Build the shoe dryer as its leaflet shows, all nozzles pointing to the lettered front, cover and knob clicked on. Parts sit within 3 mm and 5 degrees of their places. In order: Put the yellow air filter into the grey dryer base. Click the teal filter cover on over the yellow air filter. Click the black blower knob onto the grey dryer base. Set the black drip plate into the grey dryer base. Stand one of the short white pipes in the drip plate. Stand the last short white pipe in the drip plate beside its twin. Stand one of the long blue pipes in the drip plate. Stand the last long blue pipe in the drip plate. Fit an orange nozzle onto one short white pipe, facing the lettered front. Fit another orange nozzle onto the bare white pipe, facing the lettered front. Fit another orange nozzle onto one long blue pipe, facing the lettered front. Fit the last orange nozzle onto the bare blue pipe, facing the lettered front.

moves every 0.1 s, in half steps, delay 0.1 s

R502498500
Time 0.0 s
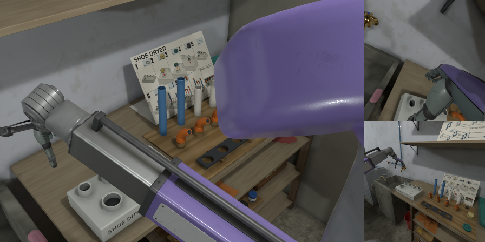C537 R416652421500600500456500590093t515490622i521603619m504605623r487605619l472601598e452611387

hold
Ri501500500r500493502l500498501
Ri502500500m501500500r500464501l501481507
Rm502500500r501442485l504457503
Rm502500500r503439464l509439482
Ri501500500r504461461l509451468
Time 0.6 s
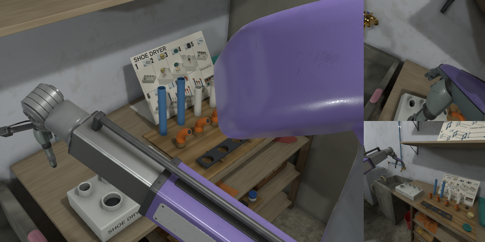C537 R416652421500600500456500590093t515490622i523603619m505605623r487571621l473582605e452611387

Rr503483472
Rr501495487l503492484
Rl502498494
hold
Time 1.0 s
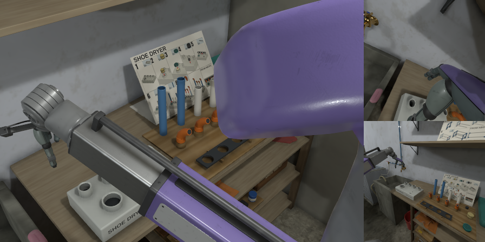C537 R416652421500600500456500590093t515490622i524603619m506605623r491532581l481533574e452611387

R504500499r500500498e500502500
Rl501500499e500500498
Re500498498
Re500498500
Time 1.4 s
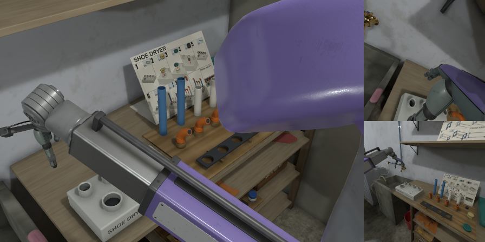C537 R416652421500600500456500590093t515490622i524603619m506605623r491531579l481532572e453610387

Re500496500
Re500496500
Re500494498
Re500496498
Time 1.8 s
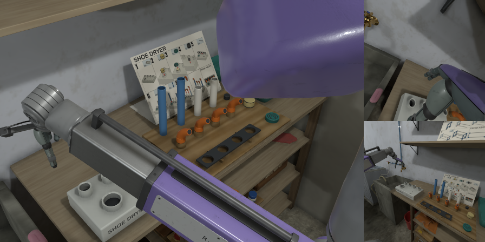C537 R416652421500600500456500590093t515490622i524603619m506605623r491531578l481532571e453609387

R502498500e500494500
Re498496500
R502496500e500494500
Re500496498
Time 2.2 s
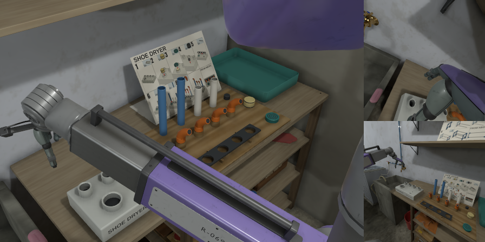C537 R416652421500600500455500590093t515490622i524603619m506605623r491531578l481532571e453608387

hold
hold
hold
hold
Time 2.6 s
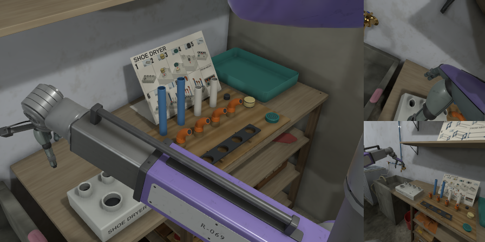C537 R416652421500600500456500590093t515490622i524603619m506605623r491531578l481532571e453608387

hold
B502498496
B507492486
B513485474
R505498505 B518478461
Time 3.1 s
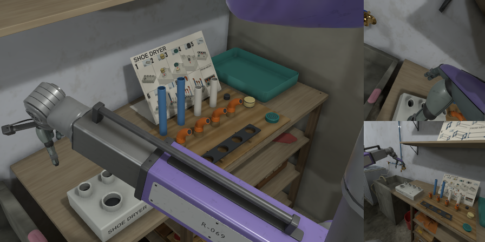C537 R418652425500600500457500590093t515490622i524603619m506605623r491531578l481532571e455608390

B523471450
B528464440
B531459432
B533457426
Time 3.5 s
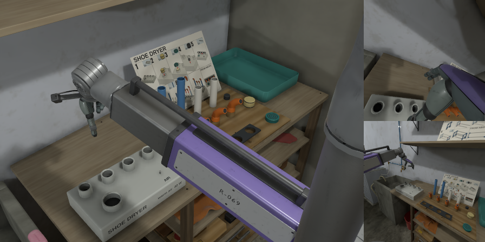C537 R441652458500600500470500595093t515490622i524603619m506605623r491531578l481532571e473608418

B534455422
B536453420
B536452420
B534455424
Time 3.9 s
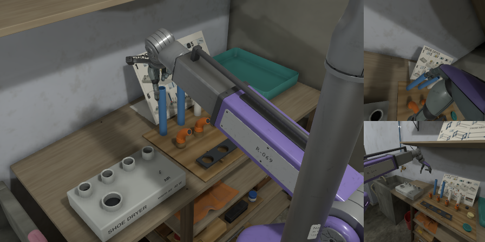C537 R494652509500600500494500600093t515490622i524603619m506605623r491531578l481532571e520608467

B532458427
B529463436
B526468445
B521473454
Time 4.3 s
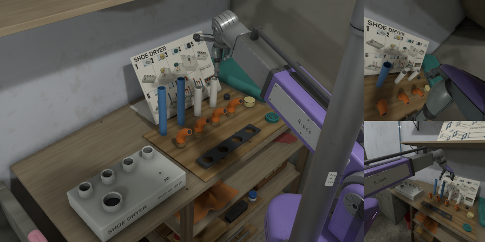C537 R538652537500600500513500599093t515490622i524603619m506605623r491531578l481532571e550608487

B515481466
B510489479
hold
hold
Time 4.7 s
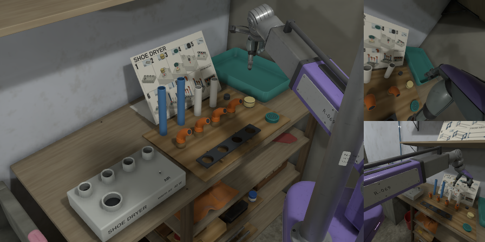C537 R567652548500600500523500597093t515490622i524603619m506605623r491531578l481532571e573608498

hold
hold
hold
hold
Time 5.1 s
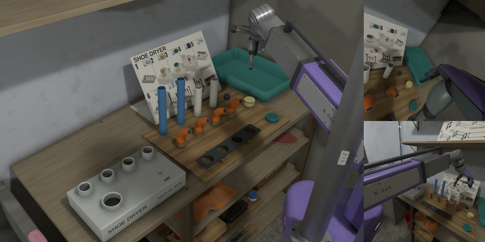C537 R567652549500600500523500597093t515490622i524603619m506605623r491531578l481532571e574608498

hold
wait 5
R505496497
hold
hold
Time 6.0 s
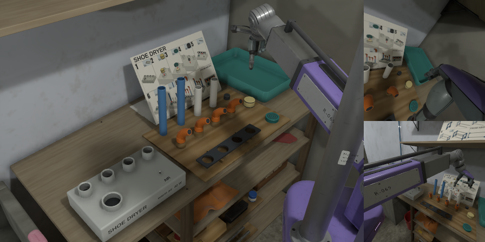C537 R567652549500600500523500597093t515490622i524603619m506605623r491531578l481532571e574608498

hold
R504506503t500502500i500499500m500498500
R506518511500496500500t500505500i500496501m500495500
R510538524500492500500t500508500i500493502m500492500
R514556533500488500500t500510500i500491503m500490500
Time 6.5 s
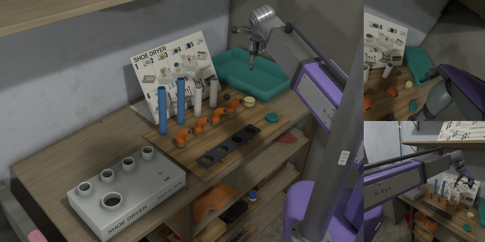C537 R567654550500600500522500598093t515492622i524602619m506603623r491531578l481532571e574609499

R518574544500482500500t500510500i500491503m500490500
R519586550502478500500t500505500i500493502m500495500
R520594555502474502500t500504500i500498500m500496500
R518594554502472502500t500499500m500499500
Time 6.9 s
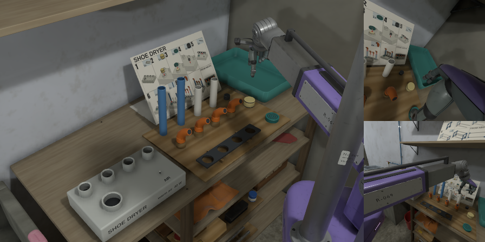C537 R571668559501600500511500599074t515503622i524591622m506592623r491531578l481532571e579621507

R518594554500470500500t500510500i500496501m500494500r500499498l501500498
R518594554502470500500t500499500i500499500m500499500r500500499l501500500
R518592554502474500500t500503500i500498500m500498500
R520590555502478500500t500497500i500501500m500502500r500500501
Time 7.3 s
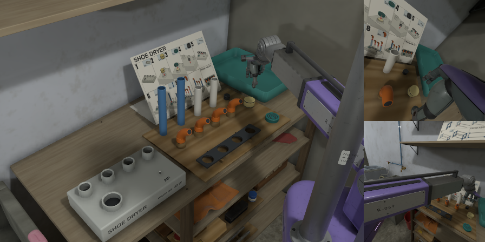C537 R574688570500600499490501599065t515508622i524589623m506588623r491531577l482532570e587638519

R517582552502484500500
R516572546502490502500
R514558535
R511546527500498500500
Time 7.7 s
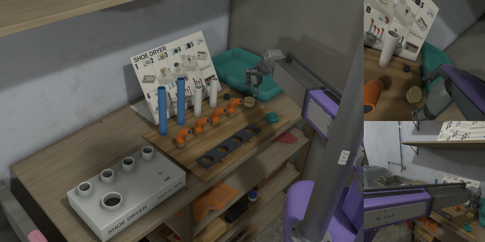C537 R577706581500600500478500597069t515505622i524590623m506590623r491531579l482532571e592653530

R508532514
R503520505
hold
hold
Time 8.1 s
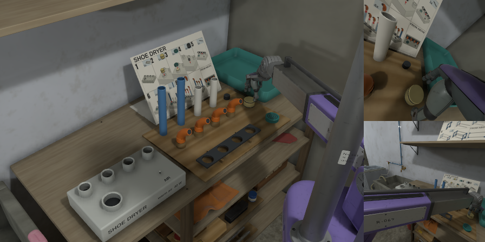C537 R579714585500600500477500597070t515505622i524590623m506590623r491531579l482532571e594660535

hold
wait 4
R500504498t500504500i500498500m500497500
R500510498t500506500i500496500m500495500
R500518500i500495500
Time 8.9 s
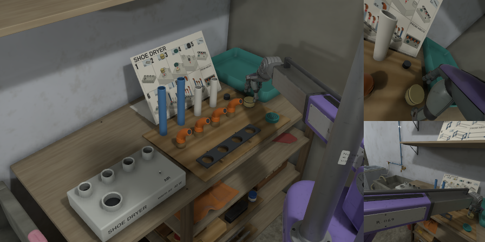C537 R579715585500600500477500597069t515506622i524589623m506590623r491531579l482532571e593661535

R498524500i500494500m500495500
R498522500i500494500m500495500
R500514498t500501500i500494500m500495500
Rt500502500i500494500m500495500
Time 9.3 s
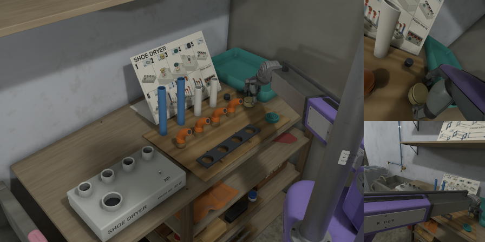C537 R578720586500600500477500597057t515511622i524582623m506583623r491531579l482532571e593665535

R500500498t500503500i500495500m500495500
R500498498t500504500i500495500m500495500
Rt500504500i500495500m500495500
Rt500501500i500501500m500495500
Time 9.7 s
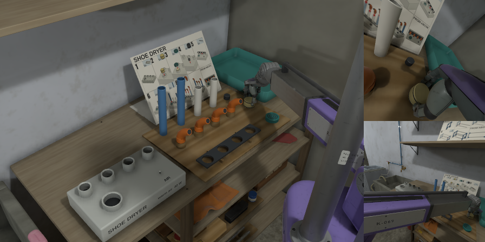C537 R578721586500600500477500597048t515514622i524576623m506577623r491531579l482532571e593666535

Rt500499500i500501500m500495500
Rt500506499i499497500m500498499r500500499l501501499
Rt501516497i499492499m500494498r500499496l501500497
Rt502525494i499488498m500490496l502499496
